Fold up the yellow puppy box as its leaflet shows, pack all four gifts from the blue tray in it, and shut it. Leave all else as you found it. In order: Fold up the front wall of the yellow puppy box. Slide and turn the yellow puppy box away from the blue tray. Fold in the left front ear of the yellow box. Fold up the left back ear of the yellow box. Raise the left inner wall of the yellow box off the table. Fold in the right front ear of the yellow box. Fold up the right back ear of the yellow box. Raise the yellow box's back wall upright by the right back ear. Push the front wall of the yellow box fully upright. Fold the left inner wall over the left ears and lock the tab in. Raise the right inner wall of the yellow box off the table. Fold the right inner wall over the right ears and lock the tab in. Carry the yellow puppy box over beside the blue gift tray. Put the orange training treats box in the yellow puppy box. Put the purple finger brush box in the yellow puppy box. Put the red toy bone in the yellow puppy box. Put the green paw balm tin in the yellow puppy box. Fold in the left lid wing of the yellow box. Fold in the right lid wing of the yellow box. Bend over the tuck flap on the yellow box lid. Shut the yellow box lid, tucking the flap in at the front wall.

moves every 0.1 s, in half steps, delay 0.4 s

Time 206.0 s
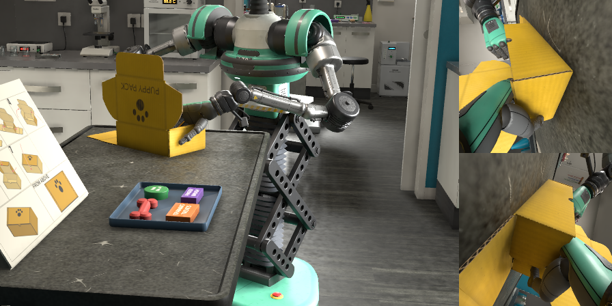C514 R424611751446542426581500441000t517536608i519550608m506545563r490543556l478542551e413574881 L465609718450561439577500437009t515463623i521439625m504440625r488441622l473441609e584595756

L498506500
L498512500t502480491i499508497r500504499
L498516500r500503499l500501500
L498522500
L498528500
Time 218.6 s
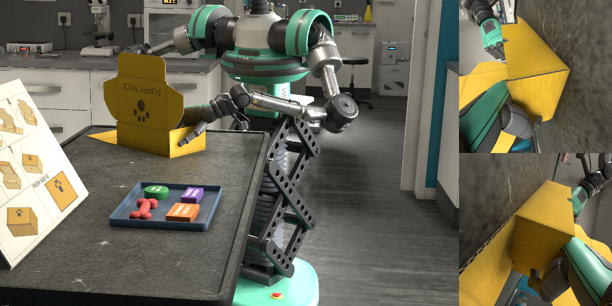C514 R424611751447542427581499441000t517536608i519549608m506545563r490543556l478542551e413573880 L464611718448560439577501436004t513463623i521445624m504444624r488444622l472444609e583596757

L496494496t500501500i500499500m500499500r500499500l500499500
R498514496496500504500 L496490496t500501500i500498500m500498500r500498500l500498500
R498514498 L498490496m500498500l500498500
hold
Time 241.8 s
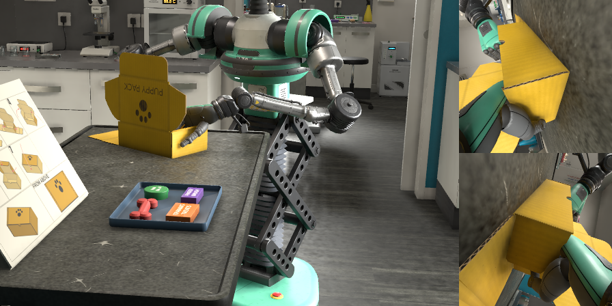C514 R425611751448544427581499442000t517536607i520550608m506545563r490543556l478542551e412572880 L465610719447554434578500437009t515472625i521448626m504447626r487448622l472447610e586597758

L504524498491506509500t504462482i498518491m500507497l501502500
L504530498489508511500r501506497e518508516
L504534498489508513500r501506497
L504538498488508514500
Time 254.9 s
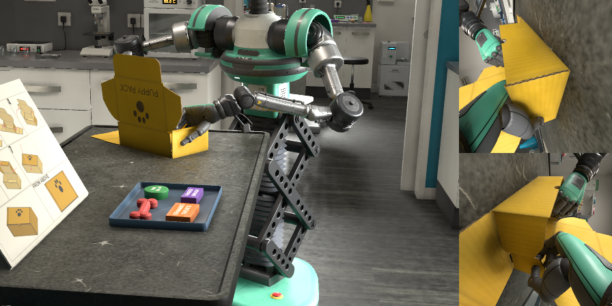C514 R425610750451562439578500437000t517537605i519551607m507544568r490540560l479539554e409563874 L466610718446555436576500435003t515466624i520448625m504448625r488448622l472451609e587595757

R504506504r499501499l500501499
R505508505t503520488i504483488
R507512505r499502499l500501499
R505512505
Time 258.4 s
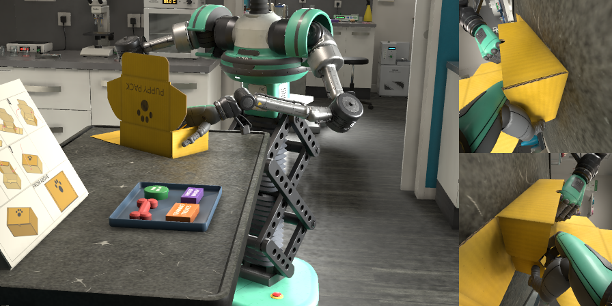C514 R426611751451562438578499437000t517537606i519551608m507545563r490543556l478542551e409564875 L466610718446553435577501437020t515471624i521436625m504436625r487435622l472434609e587596758

hold
L502540498
hold
hold
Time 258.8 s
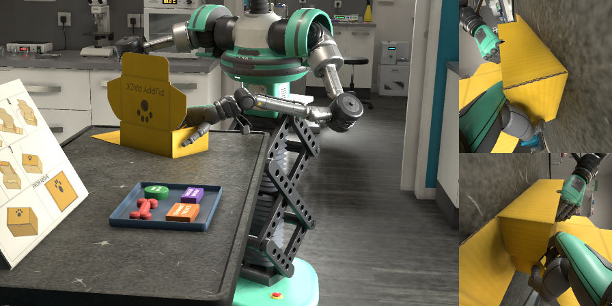C514 R426611752451562438578499437000t517537606i519551608m507545563r490543556l478542551e409564875 L466610718446553434577500437020t515471624i521436625m504436625r487435622l472433609e587596758

L504540496481504506500
L505542495476504501500
L505546495476506501500
L504550496479506507500
L505554493479504513500
L505560495479504513500
L507564495
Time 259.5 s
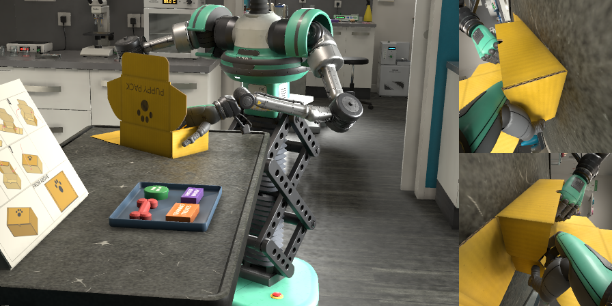C514 R426611752451562438578499437000t517537606i519551608m507545563r490543556l478542551e409564875 L466610718448552432577495437020t515471624i521436625m504436625r487435622l472433609e586596758

R499504492 L499506492502500500500m500499500
hold
hold
L500506498
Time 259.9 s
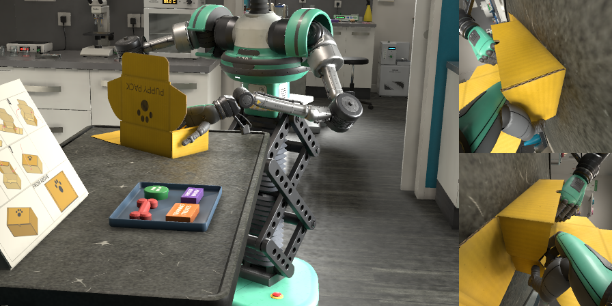C514 R426611752451561438578499437000t517537606i519551608m507545563r490543556l478542551e409564875 L466609718447549430577494437020t515471624i521436625m504436625r487435622l472433609e587596758

R498506500500500500500
hold
Li500502499
hold
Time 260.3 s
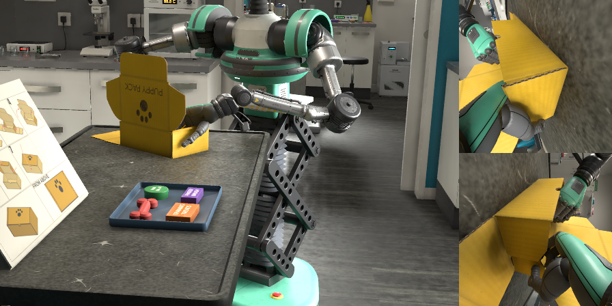C514 R426610751451562439578499437000t517537606i519551608m507545563r490543556l478542551e409564875 L466610717449553432578494437021t515471624i521434626m504435625r487435622l472433609e586596758

Li500503499
R500506498496500504500 Lt500495500i500501500m500504500r500506500l501505500
R500506498489500511500 Li499500500
R500506500484500516500 Lm500504500r500506499l500504500
R498508500482500518500 Lt500496500m501500500r500506499l500504500
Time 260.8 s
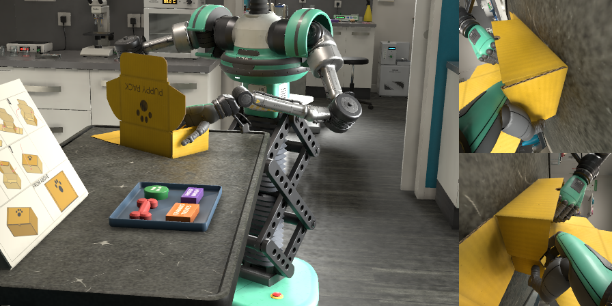C514 R426610751451562438578499437000t517537606i519551608m507545563r490543556l478542551e409564875 L465609717448551431577494437022t515471624i521434625m504435625r487435622l472433609e586596758

R498508500482500516500 Lt500493498i500505499m500502499r500500499l500501500
R498510500486502514500 Lt502480492i500512496m500506497r500499500
R498510498489500511500 Lt504468485i500518494m500510496r500500499
R496508496493500509500 Lt504467483i500516494r501504499
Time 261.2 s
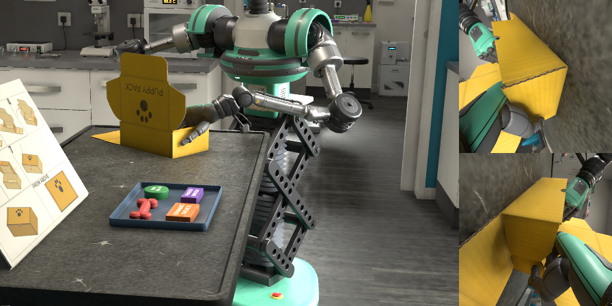C514 R426610751446551433578500438000t517537606i519551608m507545563r490543556l478542551e411569877 L465609717448551431577494437016t515467625i520434625m504438625r487443621l472439609e586596758

R495508495495498505500 Lt504468483i500510496m501507497l500502500
Lt504468483
R496508496498500502500t504520488 Lr500503499
hold
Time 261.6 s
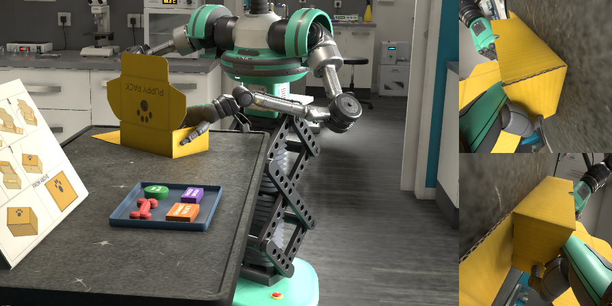C514 R426610751443542429578500438000t517537606i519551608m507545563r490543556l478542551e413574879 L466609716449551431578494438004t516462623i521443623m504443623r487443621l473439609e586596758

hold
R496506496496500504500 Lr500504499
R496506496495500507500
R496506496 Li499510497
Lr501505498
R496506498 Lm500507498
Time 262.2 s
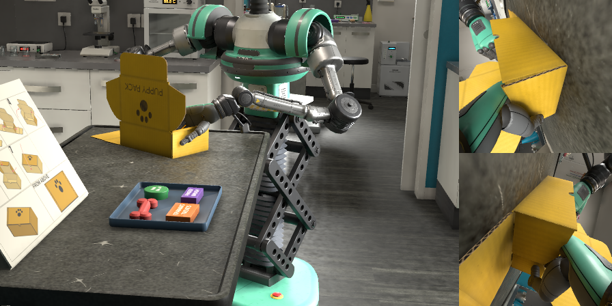C514 R426610751443541428579500438000t517537606i519551608m507545563r490543556l478542551e413574880 L466609716450551430579493439004t516462623i521443623m505443623r488444621l473441609e586597758

hold
hold
L498512502496504504500
L500518502495504507500t503473487i500506498m500505498r500504498
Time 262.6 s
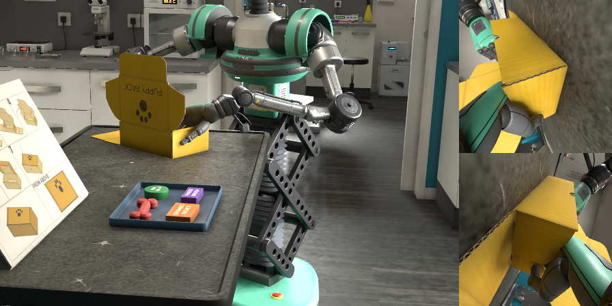C514 R426610751443539428579500438000t517537606i519551608m507545563r490543556l478542551e413575880 L466609717450551430579493438004t516462623i521443624m505443624r488444621l473441609e586597758

L500524502493504507500t502477489i500504498m500504498
L500530502493506507500t502479491i499506497m500503498r500502499
L500530502493506507500t502481492i499505498
Lt502482493i500504499m500502499
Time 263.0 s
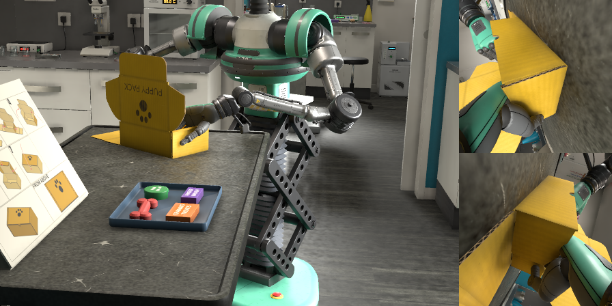C514 R426610751443539428579500438000t518537606i519551608m507545563r490543556l478542551e413575880 L466609717449550430579493439004t516462623i521443624m505443624r488444621l473441609e586597759

Lt502483494i500503499r500501500
Lt502484494
hold
Lt501492498i500501500m500501500
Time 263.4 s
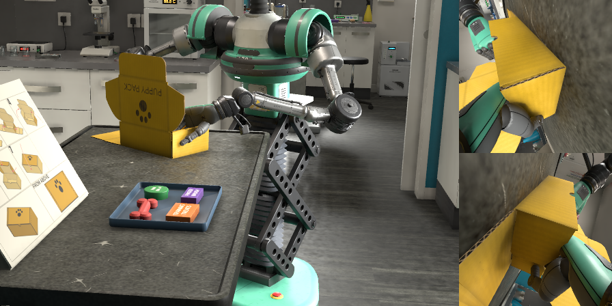C514 R426610751443539428579500438000t517537607i519551608m507545563r490543556l478542551e414575880 L466610717450550429579493439005t515463623i520443623m505443624r487444621l473441609e586597759

L500530500491506509500t500499500i501500500m500500501r500500499
L500534500t500501500i500499500m500499500r500499500l500499500
L502536500489506509500t500501500i500498500m500498500r500498500l500498500
L502536500489504509500t500501499i500497500m500497499r500497500l500497500
Lt501501499i500497500m500497500r500496500l500497500
Li500499500m500497500l500497500
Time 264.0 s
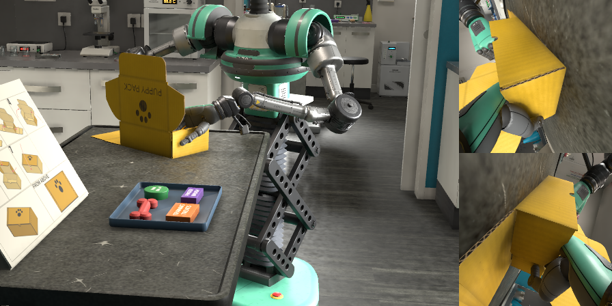C514 R426610751443539428579500438000t517537607i519551608m507545563r490543556l478542551e414575880 L466610717449549430579494438008t514466624i521443623m505443625r487444621l473441609e586597759

Li500501500
Li500502500
hold
hold
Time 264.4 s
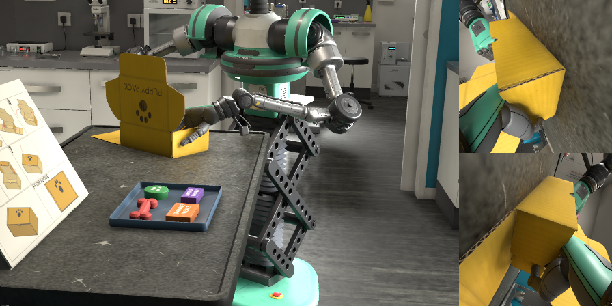C514 R426610751443539428579500438000t517537607i519551608m507545563r490543556l478542551e414575880 L465610717448550430578494438014t514468623i521440624m505439624r487439621l472437609e586597759

L506528497500506504500t500501500i500499500m500499500r500499500l500499500
L510522499514508496500t500505500i500497500m500497500r500496500l500496500
L510512497521508493500t501506501i500495501m500496501r500494500l500495500
L510502497521508493500t501505501i500494502m500496501r500494500l500495500
L508496501519506494500t500504501i500493502m500496501r500495500l500496500
L505498507517504490500m500496500l500497500
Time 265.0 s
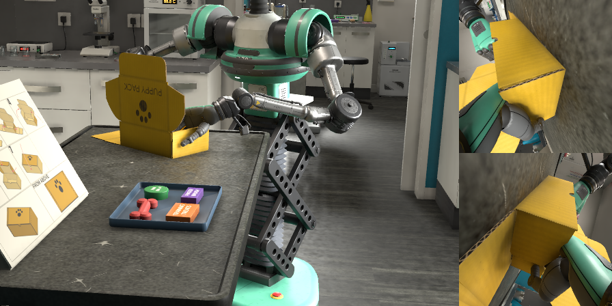C514 R426610751443539428579500438000t517537607i519551608m507545563r490543556l478542551e414575880 L466611718449555434577495437015t514469623i521441623m505438624r487438621l472436609e586595757

L501500512515500488500t500504500i500494500m499495500r500496500l500496500
L499500510514500486500t500501500i500498500m499498500r500498500l500498500
L499500510516500484500t500504500i500495500m500495500r500495500l500495500
L499500508516500484500t500502500i500498500m500498500r500498500l500498500
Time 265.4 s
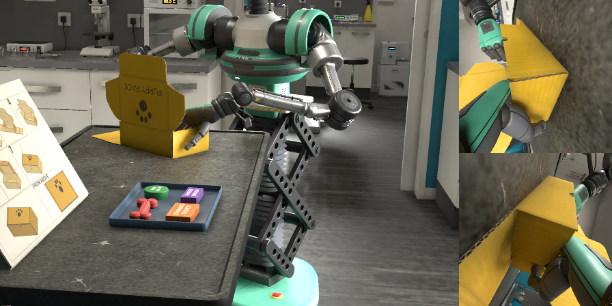C514 R426610751443539428579501438000t518537606i519551608m507545563r490543556l478542551e413575880 L468612718452567444575499434026t515475624i521434625m505433625r487432621l472430609e585593754

L499500510516498484500t500506500i500494500m500495500r500495500l500495500
L501502510516498484500t500502500i500498500m500499500r500498500l500498500
L501502510516500484500t500506500i500495500m500495500r500495500l500495500
L499502510516500484500t500502500i500498500m500498500r500498500l500498500
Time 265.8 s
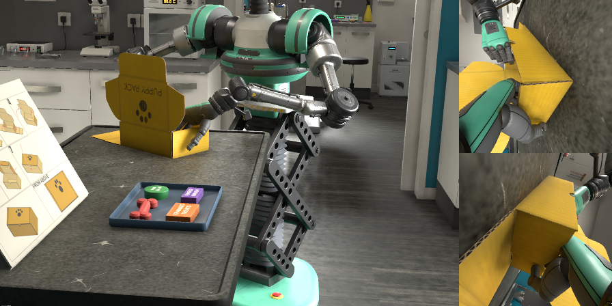C514 R426610751443539428579500438000t518537606i519551608m507545563r490543556l478542551e414575880 L468613721458577452575499434034t515478624i521429626m504428625r487428621l472426609e581591752

L499502508518500484500t500506500i500494500m500494500r500494500l501496500
L499502508516498482500t500502500i500498500m500498500r500498500l500498500
L499504510516498482500t500506500i500494500m500494500r500494500l501496500
L499502510516498484500t501502500i500498500m500498500r500498500l500497500
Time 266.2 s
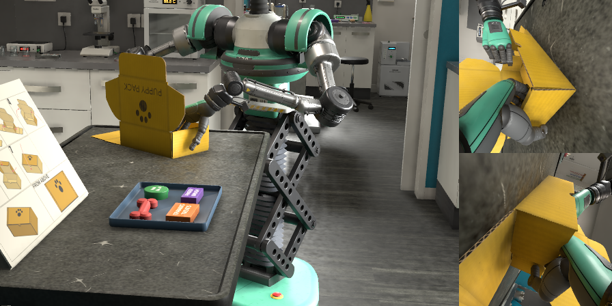C514 R426610751443539428579500438000t518537606i519551608m507545563r490543556l478542551e414575880 L469613723468586460575498434043t515482624i521424626m504424625r487423621l472421609e577589750

L501502510516500484500t501506500i500494500m500494500r500494500l500496501
L501502510516500484500t500502500i500498500m500498500r500498500l500497500
L499502508516500484500t500506500i500494500m500494500r500494500l500495499
L499504508516498484500l500496499
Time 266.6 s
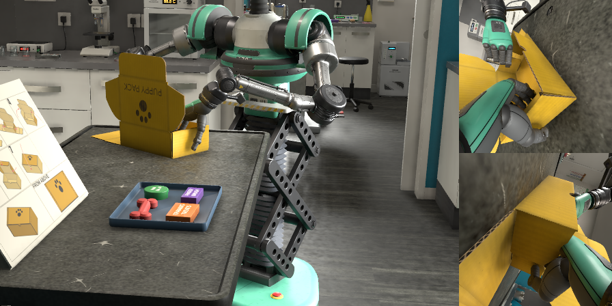C514 R426610751443539428579501438000t518537606i519551608m507545563r490543556l478542551e414575880 L469614726479593470575496434053t514487624i521419626m504419625r487418621l473417609e571588748

L499502506511498489500
hold
hold
hold
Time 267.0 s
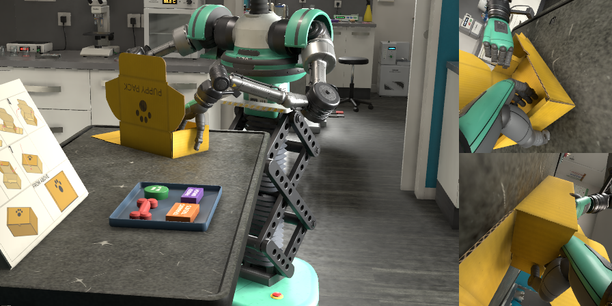C514 R426610751443539428579501438000t518537606i519551608m507545563r490543556l478542551e414575880 L470614729490598482575495434066t515493625i521412626m504413625r487412621l473413610e565585746

hold
hold
hold
hold
R501506492t502511494i502490493 L498514498
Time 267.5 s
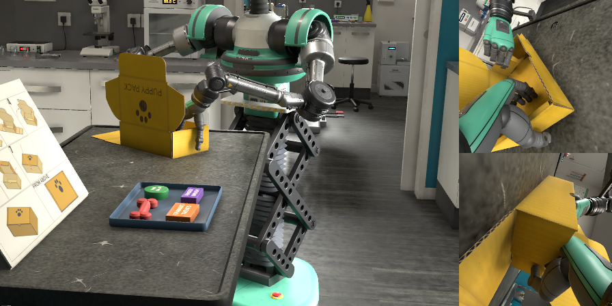C514 R426610751443539428579500438000t518537606i519551608m507545563r490543556l478542551e414575880 L470614729494599485575495434070t515495624i521411626m504411625r487410621l472408608e564585746

R507506489t500501500i500499500 L496526498500502500500
R510506485t500499500i500501500 L496524500
R510508485t500498500i500502500
R510508485t500498500i500502500
R510506485t500498500i500502500 Li500498500
R511506487t500492499i499510499m500499504r500500503l500499503
R511500487t499486499i498515499m500499506r500499504 Li500497500
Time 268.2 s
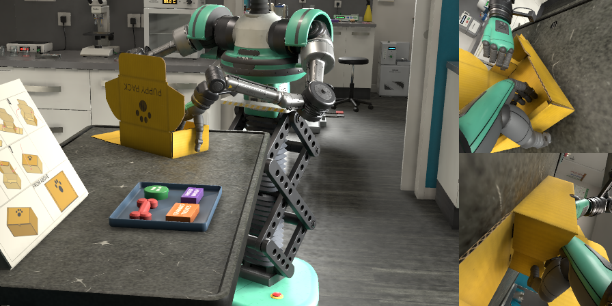C514 R427610749443538428579501438000t518536607i519553609m507545563r490543556l478542551e414576878 L469615730492599486574497433069t515496624i521412625m504411625r487410621l472408608e564586747

R507480495t499482499i498518499m500500506r500498507l501498506
R505456507t498486503i498515500m500500506l500500503 Li500496500
R499440524m500499505r500501503l500500503
R490440535500500498500t499498501r500500502l500500502 Li501496500
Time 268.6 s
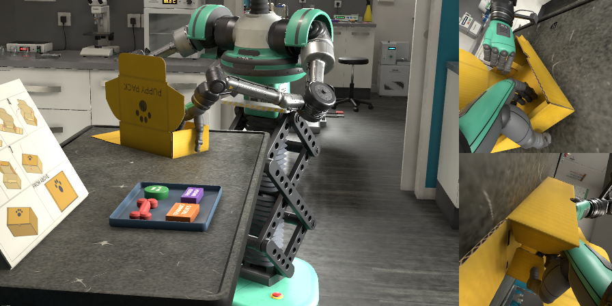C514 R430610747443538427579501438008t517529606i519560608m507544565r490542558l478541552e415578876 L469615730492599487574497433069t515496624i521413625m504411625r487410621l472408608e564586747

R486456538506500485500t500502498m500500502r500500502
R486476536515498472500t501503498 Li501496500
R486488534518498466500r500499501l501500501 Li501495500
R486490534520496463500r500499501 L500520498
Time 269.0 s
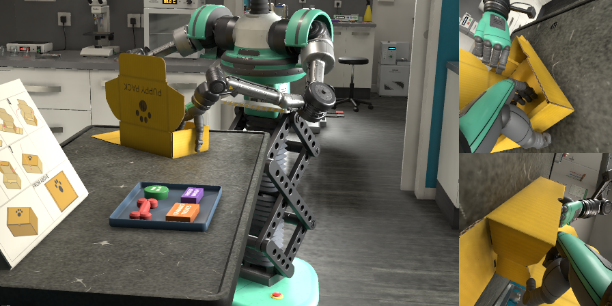C514 R431603749442537427579501438032t516513609i516577608m507544572r490541563l478540556e413575877 L469615730492599487574497433070t515496624i521412625m504411625r487410621l472408608e564586747

R488490534520498463500 Li500495500
R486488532520498461500l500499501
R488490532520498461500 Li500495500
R486490532520498461500
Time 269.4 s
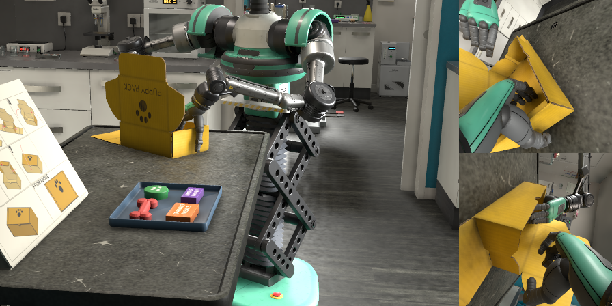C514 R429597758451553431578492438030t516516607i516578608m507544574r490540566l478540559e410561886 L469615729492599487574497433070t515496624i521412625m504411625r487410621l472408608e564586747

R486492532520498461500 Li500494500
R487492530518496464500
R490494519513498476500 Lt499499500
R497498506507498489500
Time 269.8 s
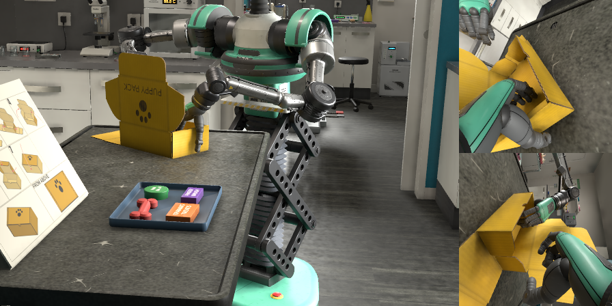C514 R427595764465570438576482438029t516516607i516578608m507544574r490540566l478539559e409554890 L469615729492599487574497433070t515496624i521412625m504411625r487410621l472408608e564586747

hold
hold
hold
Li501494501
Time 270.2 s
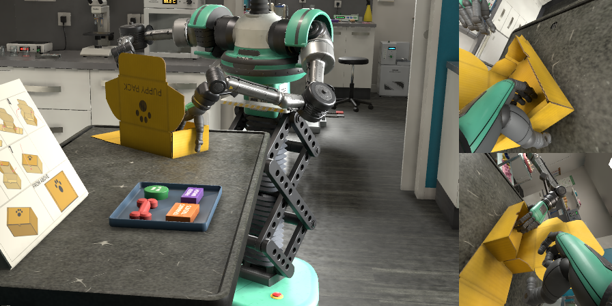C514 R425594770483582446572473436029t516516607i516578608m507544574r490540566l478539560e410552893 L469615729492599487574497433070t515496624i521411625m504411625r487410621l472408608e564586747

Lt501500500
R496504498 Li501493500
hold
hold
hold
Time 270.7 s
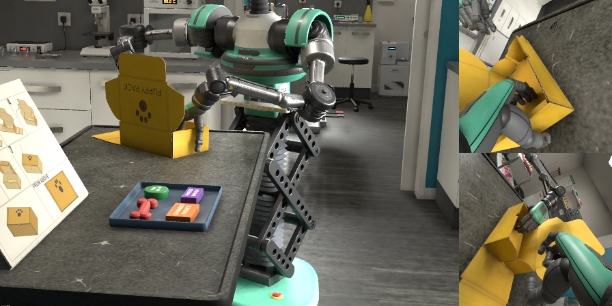C514 R426594770484583447572473436029t516516607i516578608m507544574r490540566l478539560e410552893 L469615729491599487574498433069t514495624i521412626m504411625r487410621l472408608e564586747

R479512507511498493500 L498522500
R461524515525494487500
R450530520532492482500 Li500492499
R452532520532492482500
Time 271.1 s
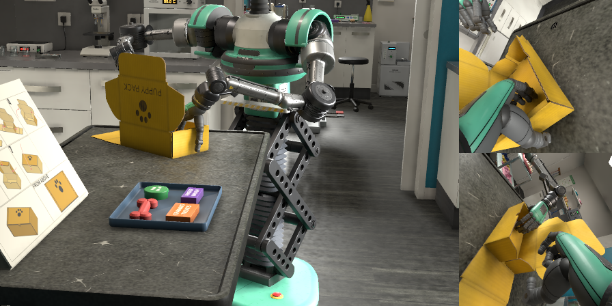C514 R425594770484583447572473436029t516516607i516578608m507544574r490540566l478539560e410553893 L469615729491599487574498433069t515495624i521411626m504411625r487410621l472408608e564586747

R452530520532492482500
R452532520532492484500e493502461 Li500492498
R450544518533492486500e492502453
R450560516531494488500
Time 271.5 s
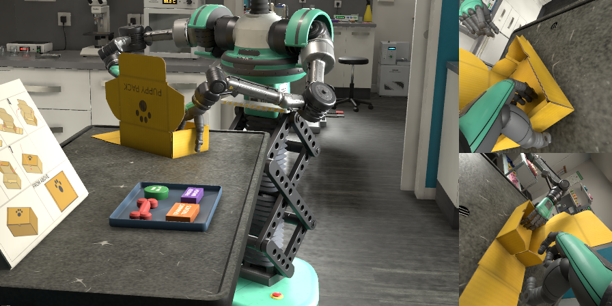C514 R418599775495593463572477435029t516516607i516578608m507544574r490540566l478539560e409554889 L469615729491599487574498433069t515495624i521411626m504411625r487410621l472408608e564586747

R459582509525496491500
R468588504517498494500 Li501492500
R482580502
R490558499
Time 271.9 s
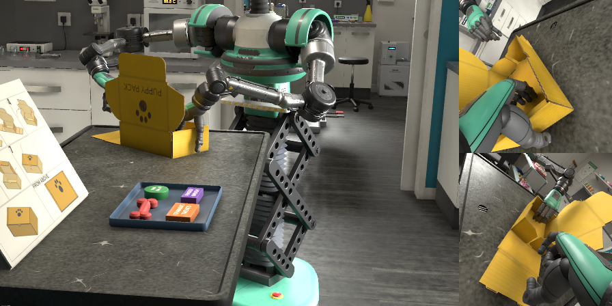C514 R409608780506598484574484434029t516516607i516578608m507544574r490540566l478539560e408555880 L469616729492599487574497433070t515495624i521411624m504411625r487410621l472408608e564586747

R496530498500500502500 Li500492500
Lt500501500
R500516498t499500500 Li501493500
hold
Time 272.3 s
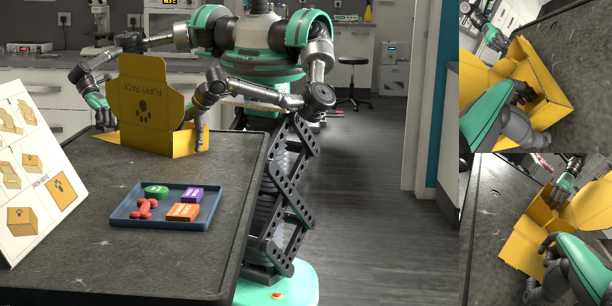C514 R405622781510599491574487434029t516516607i516578608m507544574r490540566l478539560e408560875 L469615729492599487574497433070t515495624i521411624m504411625r487410621l472408608e564586747

Lt500499500i501493500
R502514496 L496522498t500499500
R509514491t499499500 L496526498i501492500
R516514486 L496528498
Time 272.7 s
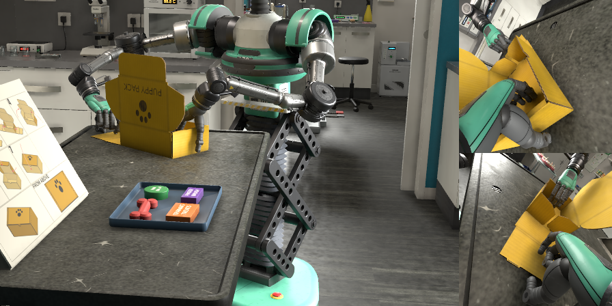C514 R405623781508599492574489434029t517517607i516578608m507544574r490540566l478539560e408560874 L470615729492599487574497433071t515496624i521411625m504411625r487410621l472408608e564586747

R522514481t499500500 Li501492500
R518514482 L498528498
Rt500501500 Li501491500
R509510489
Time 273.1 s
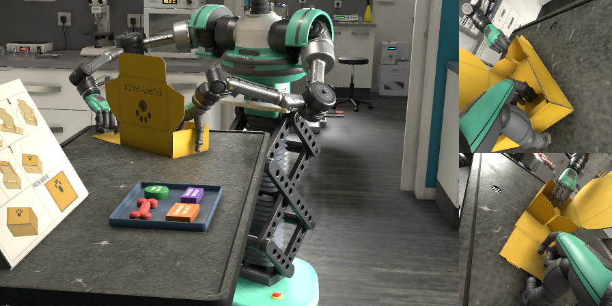C514 R406623781507599492574489434030t516516607i516578608m507544574r490540566l478539560e408560874 L469615730491599487574498433070t515496624i521412625m504411625r487410621l472408608e564586747

R509504491t500503499 Li502490500
R509496491497498494500t500504499
R509488489495498491500 Li501489499
R511478489493500489500t500505498 Lt499500500
R514470486491500489500t500506497 Li501488498
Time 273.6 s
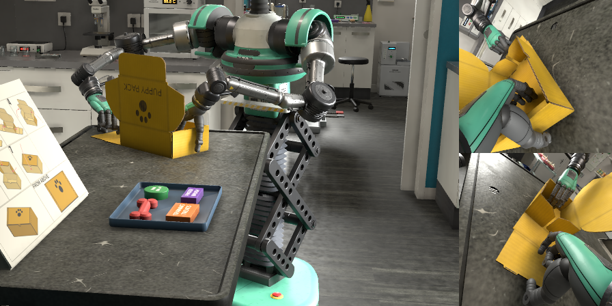C514 R407622780507599492574489434032t516514608i516578608m507544574r490540566l478539560e408560874 L469615730491599487574498433069t515496624i521412626m504411625r487410621l472408608e564586747

R516466484491498489500t500507497e498490502
R520468482488498485500t500508496 Li500487498
R523470477488498485500
R529478476t500509496
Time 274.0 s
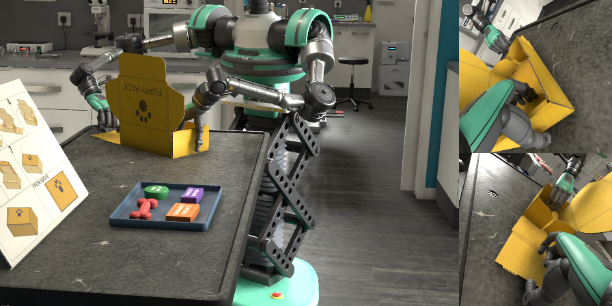C514 R408621779511599490573485434032t516513609i516578608m507544574r490540566l478539560e408561874 L469615729491599487574498433069t515496624i522413626m504411625r487410621l472408608e564586747

R516488486t500507497 Li501486498
R493500505 Lt501500500i501486498
R478518517502500502500t500503498
R478534515507500509500t500500499
